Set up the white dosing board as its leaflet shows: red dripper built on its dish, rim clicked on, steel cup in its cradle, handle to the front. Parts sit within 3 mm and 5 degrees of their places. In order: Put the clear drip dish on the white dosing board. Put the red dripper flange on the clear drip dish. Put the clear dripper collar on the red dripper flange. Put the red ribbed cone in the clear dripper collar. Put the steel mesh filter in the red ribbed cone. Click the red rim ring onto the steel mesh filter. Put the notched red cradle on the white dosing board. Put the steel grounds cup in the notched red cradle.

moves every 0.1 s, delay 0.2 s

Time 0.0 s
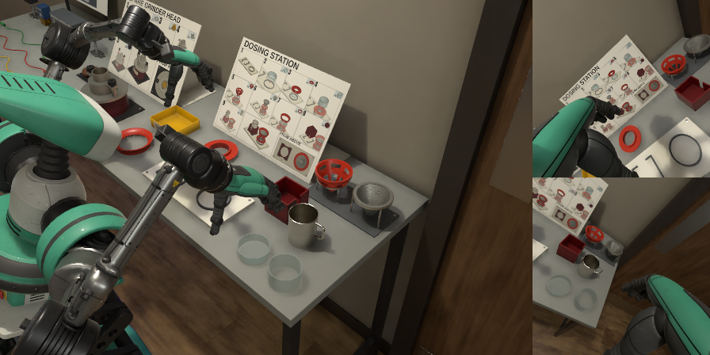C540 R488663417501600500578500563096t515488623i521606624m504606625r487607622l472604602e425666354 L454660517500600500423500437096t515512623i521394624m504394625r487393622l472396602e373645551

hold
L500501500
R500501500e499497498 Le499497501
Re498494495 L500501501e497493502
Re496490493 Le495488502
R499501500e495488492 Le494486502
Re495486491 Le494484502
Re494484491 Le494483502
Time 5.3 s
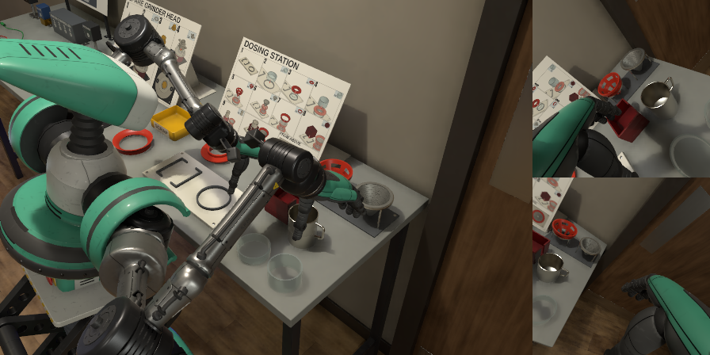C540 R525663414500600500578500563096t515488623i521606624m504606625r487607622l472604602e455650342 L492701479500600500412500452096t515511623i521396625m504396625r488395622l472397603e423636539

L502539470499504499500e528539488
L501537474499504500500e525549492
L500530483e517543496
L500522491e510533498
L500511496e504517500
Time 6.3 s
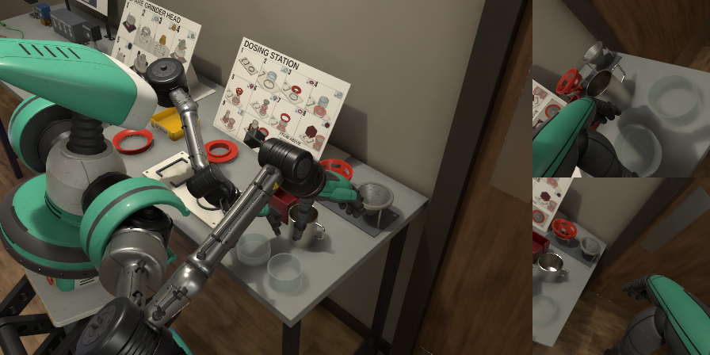C540 R525663414500600500578500563096t515488623i521606624m504606625r487607622l472604602e455650342 L493725462500600500409500460096t515511623i521396625m504396625r488395622l472397603e439659530

L498512498e503521501
L498517499e503527501
L499518499501501499500e502527500
L499516500e501523500
L499511499500500500500e500517500
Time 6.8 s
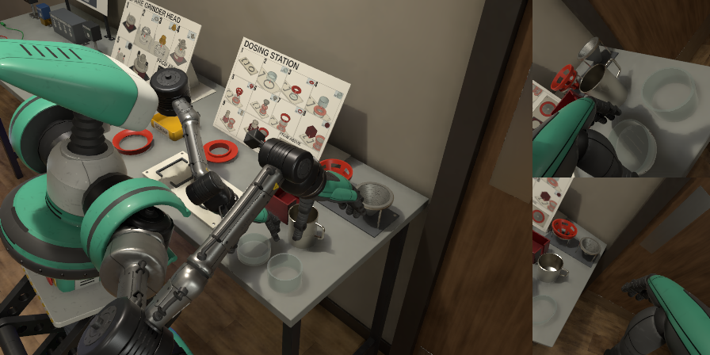C540 R525663414500600500578500563096t515488623i521606624m504606625r487607622l472604602e455650342 L493729461500600499409499460096t515511623i521396625m504396625r488395622l472397603e440666531

L500506500
hold
hold
hold
Lt500492501i500506501m500505500r500505500l500502501
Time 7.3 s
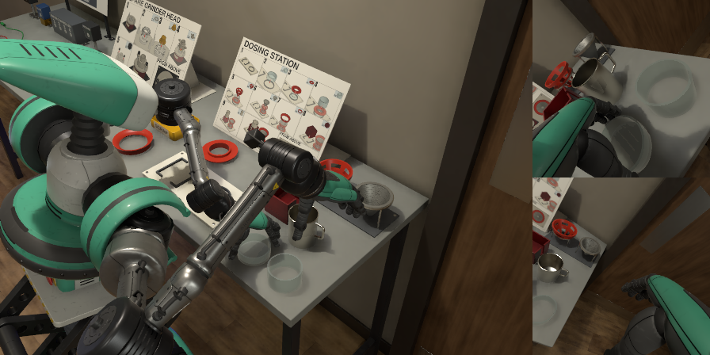C540 R525663414500600500578500563096t515488623i521606624m504606625r487607622l472604602e455650342 L493734461500600500408500460096t515511623i521396625m504396625r488395622l472397603e440674531

hold
Lt500493501i500505500m500505500r500505500
Lt500495500i500503500m500505500r500505500
Lt500496500i500503500m500505500r500505500
Li500504500m500505500r500505500l500497499
Lt500496500m500505500r500505500l500497498
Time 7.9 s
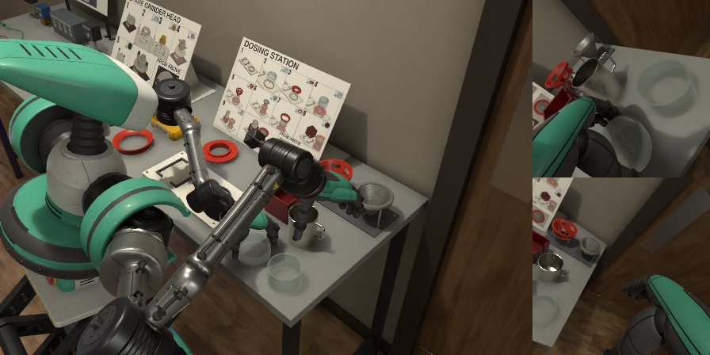C540 R525663414500600500578500563096t515488623i521606624m504606625r487607622l472604602e455650342 L493734461500600500408500460084t515502625i521403626m504402625r488402622l472399604e440674531

Lt499500500i500503500m500499500r500505500
Lt500495500i500501500m500501500l500501501
Lt500489501i500503501m500502500l500502501
Lt501483501i500505501m500504500
Lt500485501i500507501m500505500l500499500
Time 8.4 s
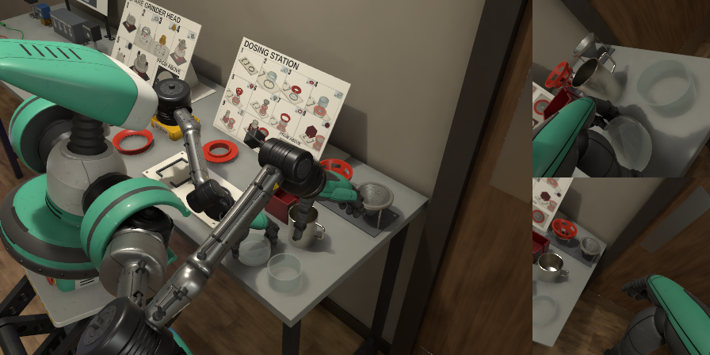C540 R525663414500600500578500563096t515488623i521606624m504606625r487607622l472604602e455650342 L493734461500600500408500460079t515499624i521406626m504405625r488410622l472399604e440674531

L499496500i500508500m500506500r500503500e499503501
L499490500t500487500e499508501
L497483505500504500500l500501501e494512510
L492478513500509500500l500501501e488505521
L487477522500514500500e480497533
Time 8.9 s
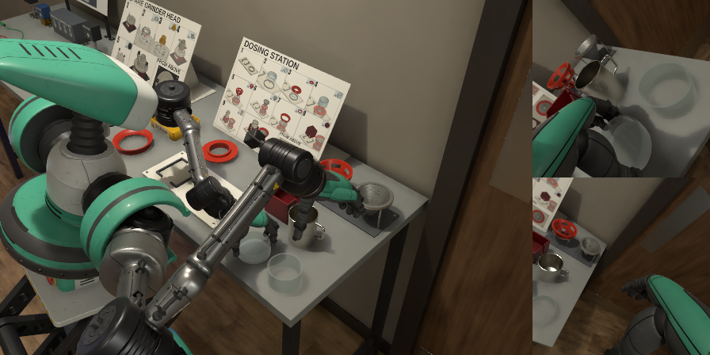C540 R525663414500600500578500563096t515488623i521606624m504606625r487607622l472604602e455650342 L492732461500600500408500460077t515498625i521407625m504405625r487410621l472400605e440675531

L483482529500517500500e472499540
L481488532500518500500i499507501l500501501
L480492532500519500500
L481494531500519500500
L482496530500519500500
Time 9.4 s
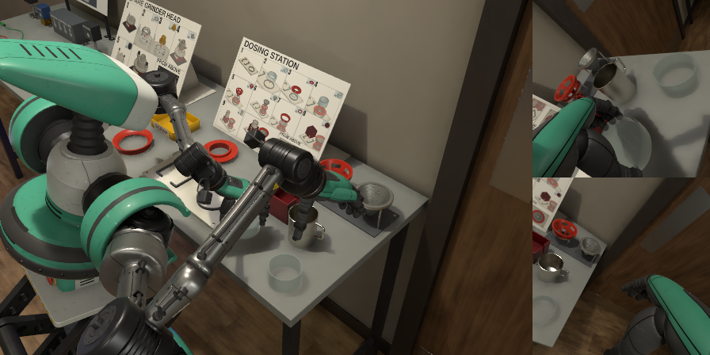C540 R525663414500600500578500563096t515488623i521606624m504606625r487607622l472604602e455650342 L485723474500600500401500487077t516498625i521407625m504405625r487410621l473403606e428676548

L482498530500519500500l500498499
L481498531500519500500e451497526
L481499532500518500500e449496522
L481499533500518501500l500498499
L480501534500518501500
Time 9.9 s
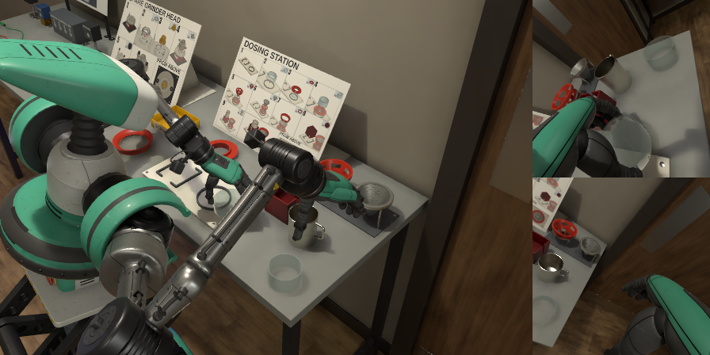C540 R525663414500600500578500563096t515488623i521606624m504606625r487607622l472604602e455650342 L475721490501600500402501521077t516498625i521407626m504405625r487410621l472401605e405676565

L479504534500518500500
L482508529500514500500t499486500l500498499
L488512521500509500500
L493511512500504501500
hold
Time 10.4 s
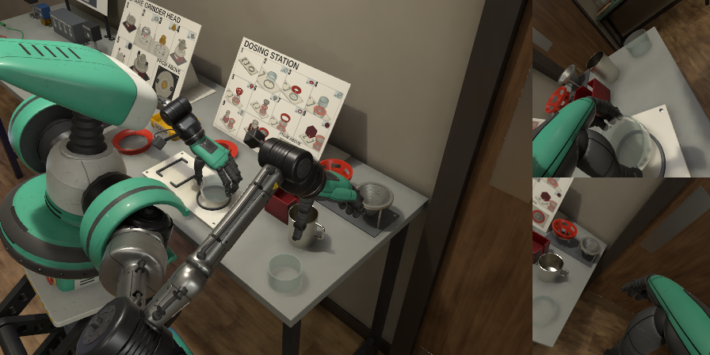C540 R525663414500600500578500563096t515488623i521606624m504606625r487607622l472604602e455650342 L465724506501600500412501548077t515498625i521407626m504405625r487410621l472398604e379676571

hold
L500500500
hold
L499502500
L498506500501500500500
L497509499
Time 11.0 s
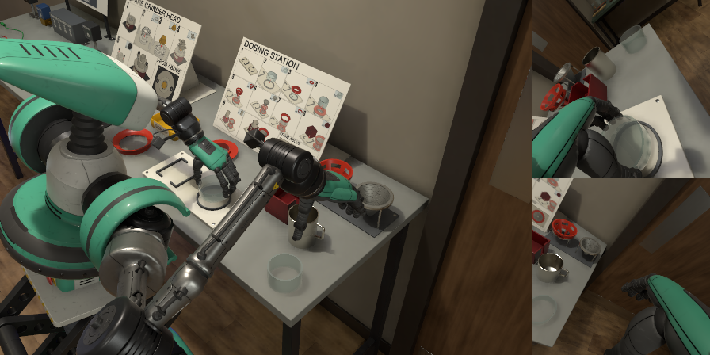C540 R525663414500600500578500563096t515488623i521606624m504606625r487607622l472604602e455650342 L464726508500600500413500550077t515498625i521407626m504405625r487410621l472398604e375678571

L498508500
L500507500
L500506500
L500506500
L500505500
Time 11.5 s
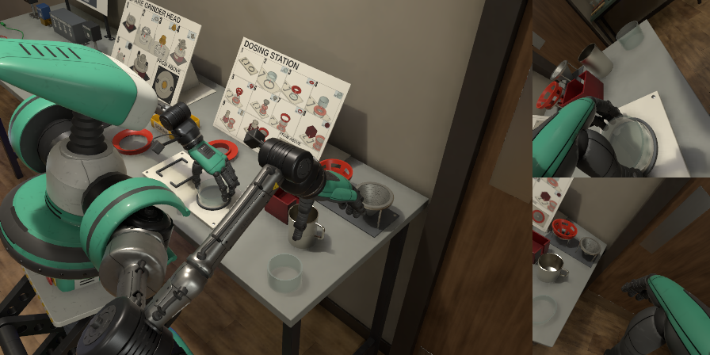C540 R525663414500600500578500563096t515488623i521606624m504606625r487607622l472604602e455650342 L463730508500600501413500550077t515498625i521407626m504405625r487410621l472398604e374679571

L500504500
hold
hold
L500502500500500501500t500493500i500503500m500502500r500501500
Lt501500500i501500500m500501500r501500500
Lt500501500i500499500m500499500r500499500l500499500
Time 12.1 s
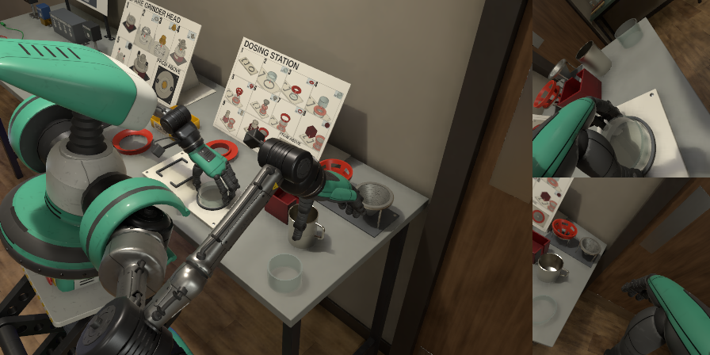C540 R525663414501600500578500563096t515488623i521606624m504606625r487607622l472604602e455650342 L463732508500600501413500550077t515498625i521407626m504405625r487410621l472398604e375680571

Lt500501500i500498500m500498500r500498500l500498499
Lt500502500i499498500m500497500r500497500
Lt500502500i500497500m500497500r500497500
Lt500509500i500492500m500492500r500488500
Lt500509499r500488500
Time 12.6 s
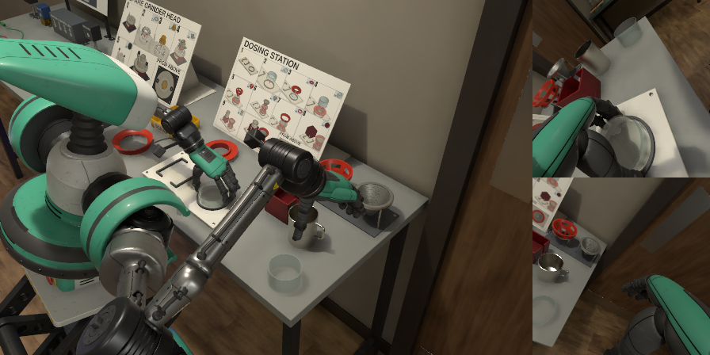C540 R525663414500600500578500563096t515488623i521606624m504606625r487607622l472604602e455650342 L463732508500600501413499550082t515500624i521404625m504403625r487408621l472397603e375680571

hold
Li500499500
Lt500501500
hold
hold
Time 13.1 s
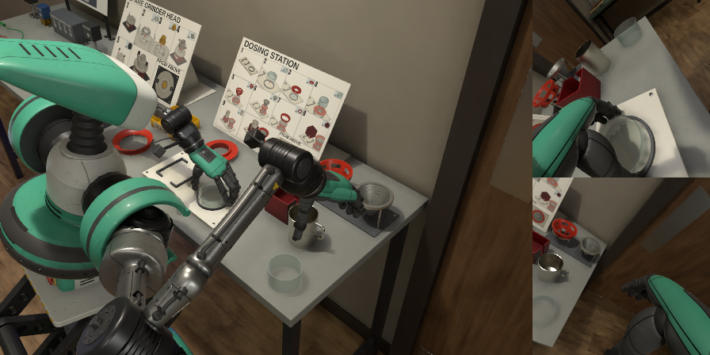C540 R525663414500600500578500563096t515488623i521606624m504606625r487607622l472604602e455650342 L463732508500600501413499550096t515510623i521396625m504396625r487395622l472396602e375680571

Ll500501500
hold
hold
R498506503500497500500t500501500i500499500r500497500l500498501 L500490500t500492501i500505501m500506500r500506500l500502502e500493501
R495513507500493500500t500506502i500497501m500498500 L500480501t500486501i500511501m500511500r500511500l500506504e500489501
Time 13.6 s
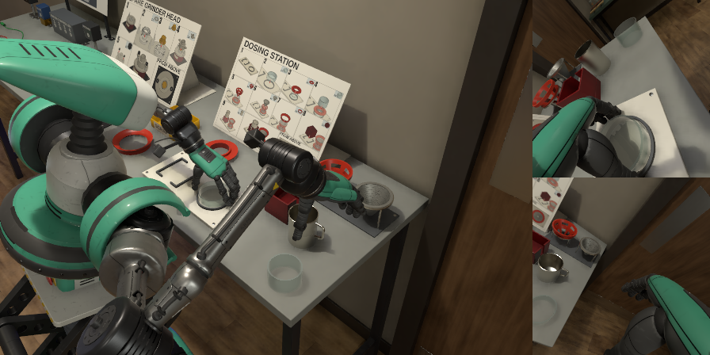C540 R525663414500600500578500563096t515488623i521606624m504606625r487607622l472604602e455650342 L463732508500600501413499550096t515511624i521396625m504396625r487395622l472397603e375680571

R493520511500488500500t500501501i500499501r500498500l500499500 L501473505500501500500t500487500i500512500m500512500r500512500l500507504e497487502
R491524513500484500500t500501500i500499500m500497500l500500501 L502472513t500490500i500509499m500512500r500512500l500506503
R491526515500482500500 L506478529500502500500t500489500i500509499m500512500r500512500l500508503
R491526515500481500500m500499500 L509488543500503500500t500487500i500511500m500512500r500512500l500510503
R491526514500481500500i500503499 L510497551499504500500t500495500i500508500r500507500l500510502
